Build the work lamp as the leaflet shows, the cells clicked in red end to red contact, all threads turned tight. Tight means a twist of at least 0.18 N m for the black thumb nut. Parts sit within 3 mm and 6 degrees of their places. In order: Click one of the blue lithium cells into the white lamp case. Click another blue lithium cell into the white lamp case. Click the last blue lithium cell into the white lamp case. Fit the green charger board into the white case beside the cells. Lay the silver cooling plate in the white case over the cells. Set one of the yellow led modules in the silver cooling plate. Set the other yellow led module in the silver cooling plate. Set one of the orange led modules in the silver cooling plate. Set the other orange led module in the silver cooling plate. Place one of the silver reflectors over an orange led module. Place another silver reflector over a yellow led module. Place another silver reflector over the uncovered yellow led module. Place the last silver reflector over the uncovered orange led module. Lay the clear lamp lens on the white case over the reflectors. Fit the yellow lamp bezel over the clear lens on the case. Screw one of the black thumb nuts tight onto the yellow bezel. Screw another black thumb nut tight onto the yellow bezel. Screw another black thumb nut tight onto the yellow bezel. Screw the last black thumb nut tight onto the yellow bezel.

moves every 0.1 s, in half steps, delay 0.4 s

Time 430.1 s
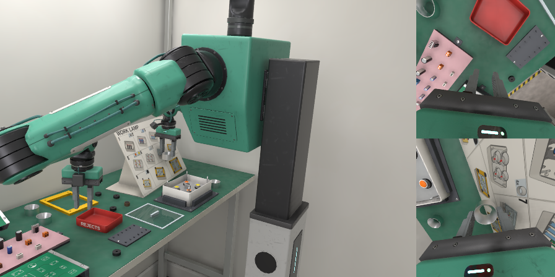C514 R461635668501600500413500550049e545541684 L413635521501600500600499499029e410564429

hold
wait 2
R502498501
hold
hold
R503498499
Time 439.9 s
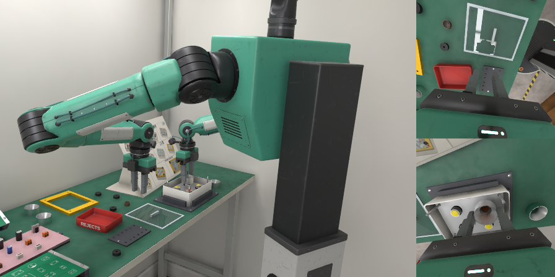C514 R488650631506600497550500587049e573566633 L450635558501600500586499449029e401564480

hold
hold
R505500498
R505490498
R505480498
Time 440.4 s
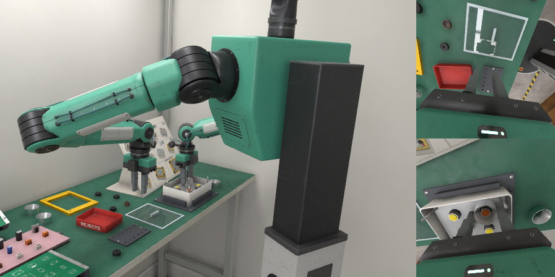C514 R487652632505600497550500587049e572567632 L450635558501600500586499449029e401564480

R505474498e499484508
R503482497
hold
hold
hold
R504510501
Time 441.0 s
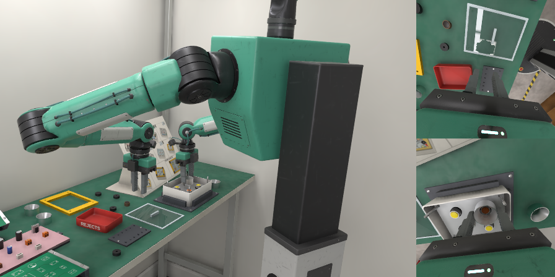C514 R487649631505600497550500587049e573564634 L450635558501600500586499449029e401564480

R504520500499500502500
R503524499
R502520501
R502520501
hold
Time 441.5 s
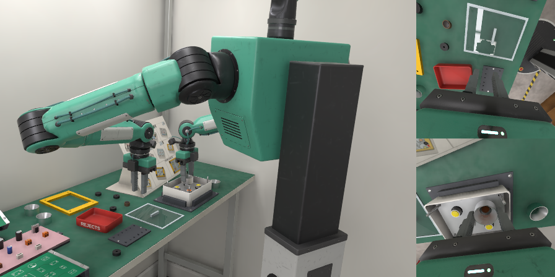C514 R487650632506600497550500587049e573565633 L450635558501600500586499449029e401564480

hold
hold
R505500498
R505490498
R505480498
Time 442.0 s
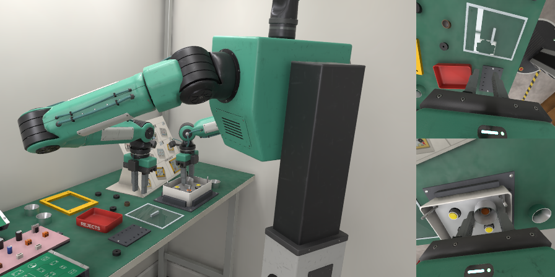C514 R487652632505600497550500587049e572566632 L450635558501600500586499449029e401564480

R505474498
hold
R503492499
hold
hold
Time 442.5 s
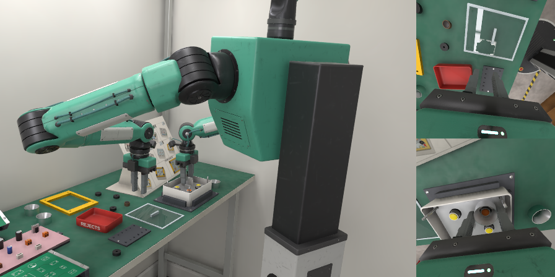C514 R487650632505600497550501587049e574565633 L450635558501600500586499449029e401564480

R499502502
R497506503
R497508501
R500510500
R503512499501500498500
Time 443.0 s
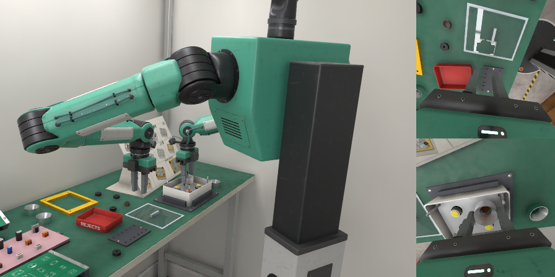C514 R487649632505600497550500587049e573564633 L450635558501600500586499449029e401564480

R503512499
hold
hold
hold
R504500501500500500510
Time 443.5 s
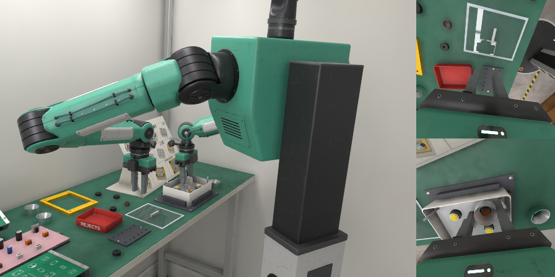C514 R487652632506600497550500587049e571566632 L450635558501600500586499449029e401564480

R504500501500500500507
hold
hold
R503486499
R503464499
R509436504501500503500
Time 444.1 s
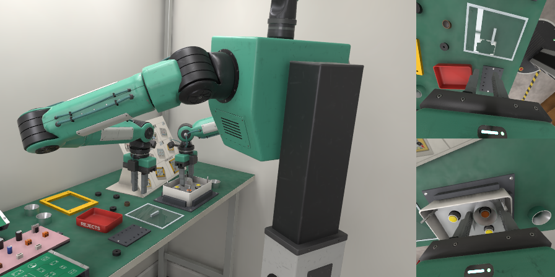C514 R487653632506600497550500587056e571566632 L450635558501600500586499449029e401564480

R519412512
R542420529501500503500
R569452550503500503500
R589496564503500503512
R592532568500500504500
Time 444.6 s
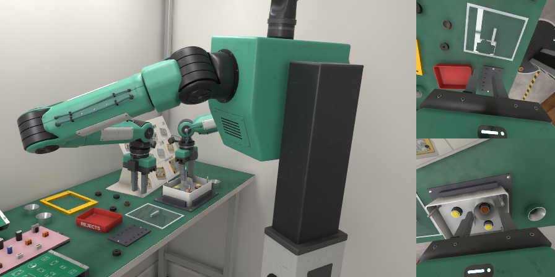C514 R488644633505600497550500587056e576560636 L450635558501600500586499449029e401564480

R584558560500500504500
R573568554503500503500
R559562542503500503500
R544548530
R528530517
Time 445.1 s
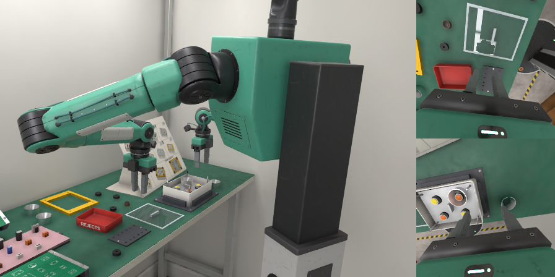C514 R504638646502600499550500587068e593557640 L450635558501600500586499449029e401564480

R512512509
R502500501
hold
hold
hold
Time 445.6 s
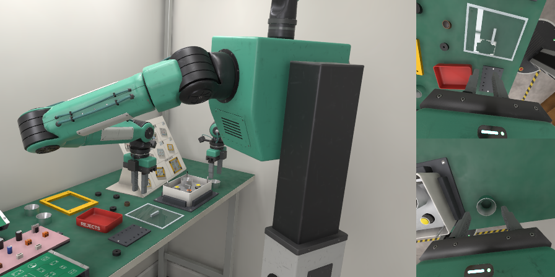C514 R518652656500600500550500587068e603562639 L450635558501600500586499449029e401564480

R501516498
R500532496
R500540496
R501534498
R503520499
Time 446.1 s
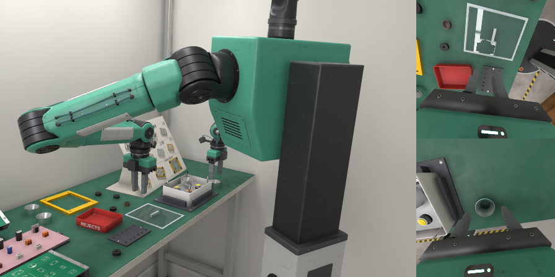C514 R518654657500600500550500587068e603562638 L450635558501600500586499449029e401564480

hold
hold
R501498498500500500460
R500500500500500500460
R500500500500500500460
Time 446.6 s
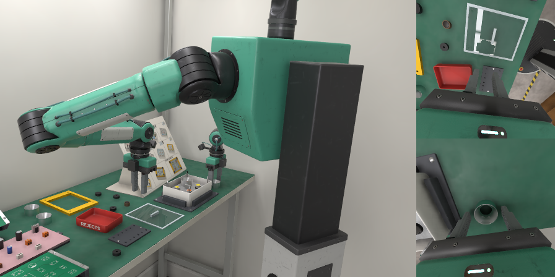C514 R518661656500600500550500587068e601566637 L450635558501600500586499449029e401564480

R503498499500500500490
R503498499500500500490
R503498499500500500490
hold
hold
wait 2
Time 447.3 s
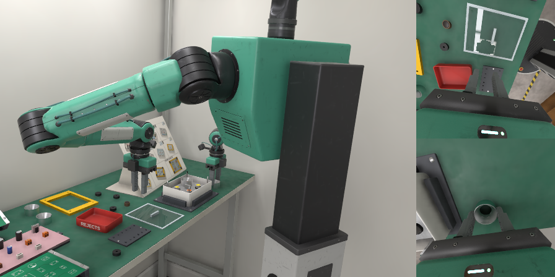C514 R518661656500600500550500587048e600566637 L450635558501600500586499449029e401564480

R501472498
R499442497
R494410487e512454518
R486394471
R465408439500500500500
R447440409
R436470394
R436488394
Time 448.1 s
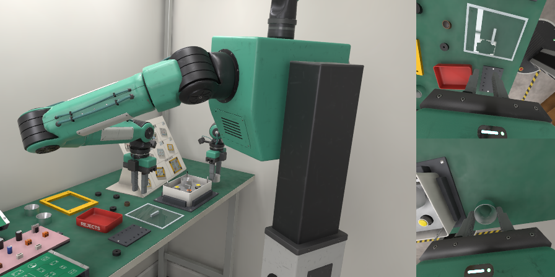C514 R517648654500600501550500587048e603558640 L450635558501600500586499449029e401564480

R450498414
R465500439
R484498468
hold
hold
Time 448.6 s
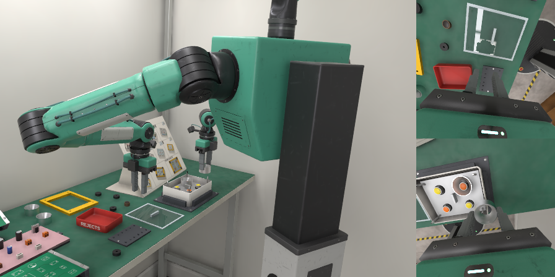C514 R502636631500600500550499587048e591558639 L450635558501600500586499449029e401564480

hold
R503516497
R504536495
R505548498
R504550500
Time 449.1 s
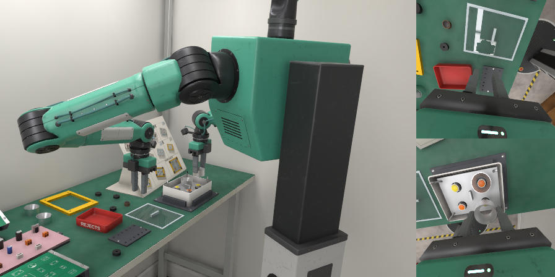C514 R499636625500600500550500587048e589559639 L450635558501600500586499449029e401564480

R503542499
R503530499
R501520498
R503518499
R503510499
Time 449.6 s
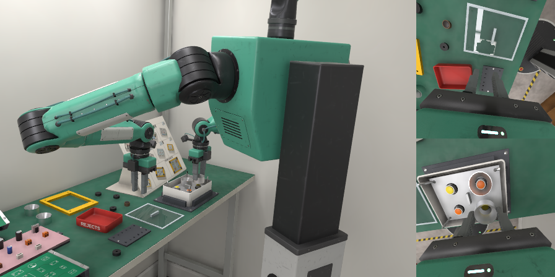C514 R500647625500600500550500587048e588565636 L450635558501600500586499449029e401564480

hold
hold
R503498499
hold
hold
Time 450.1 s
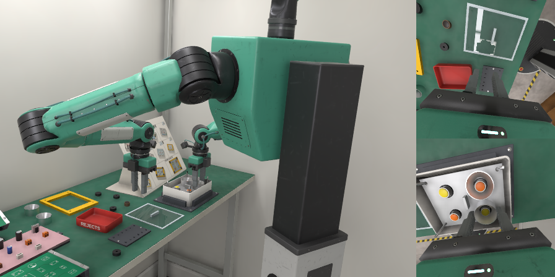C514 R499651625500600500550500587048e587567636 L450635558501600500586499449029e401564480

R502498501
R502498501500500500510
R502498501500500500508
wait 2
R503490499 L494500500500500500539
R503470499 L472502500500496500500
R503442497 L444508502500488500500
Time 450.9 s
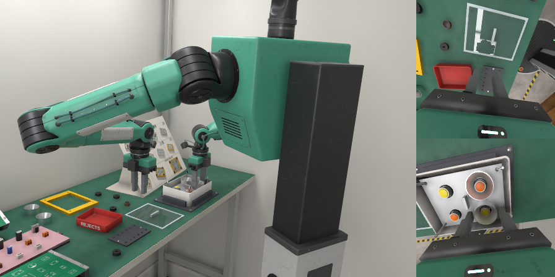C514 R499651625500600500550500587056e587567636 L450635558501600500586499449029e401564480

R507410494 L414514505500470500500
R518392486 L395516506500454500500
R544398470 L386518507502444501500
R571420450 L384518507501438503500
R592456435 L386518505499436502500
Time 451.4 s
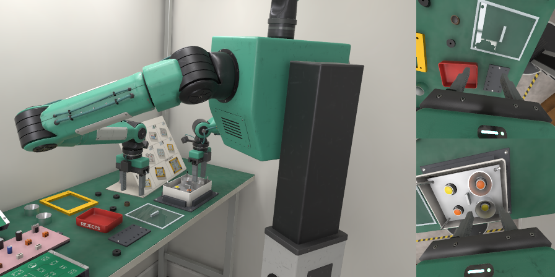C514 R500640624500600500550500587056e589562638 L438637559502600500591498459068e400562476

R602482426 L386516507500436500500
R608498421e575500495 L385518509500436500500e498500510
R605502423e573498494 L385518509499436502500
R602502424 L383516508501436503500
R591500432 L386516507501436503500
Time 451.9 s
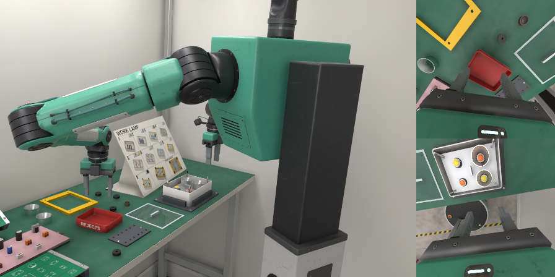C514 R518623611500600501550500587056e605555641 L407643561502600500599498513068e400560472

R570500446 L386518507499436502500
R547500467 L386518507500440500500
R523502485 L388518508500446500500
L398516508501456503500
L422512506501476503500
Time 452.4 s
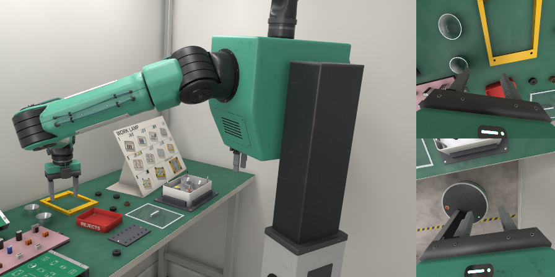C514 R541623594500600500550500587056e622556638 L376648564501600500575499566068e400563479

L451506505499490502500
R503498497 L480500503
hold
L503496499501502503500
hold
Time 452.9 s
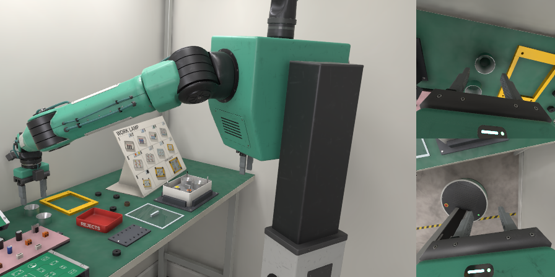C514 R544623592500600500550500587056e624556638 L352653566502600500549499587068e403566493

hold
L504514501
L504530501
L504536500499500502500
L504532500
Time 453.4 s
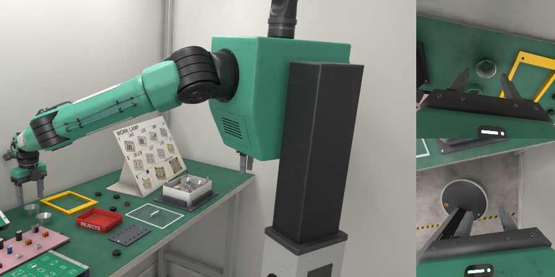C514 R544623592500600500550500587056e624556638 L351653566501600501550499587068e403567494

L503520497
hold
hold
L504496501500500500460
L504496501500500500460
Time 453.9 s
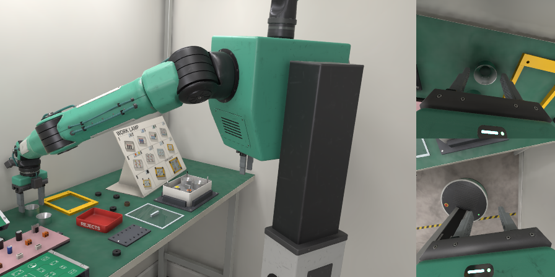C514 R544623592500600500550500587056e624556638 L351661566500600500550500587068e405570498

L503496499500500500460
L503498499500500500460
L503498499500500500490
L503496499500500500490
L503496499500500500490
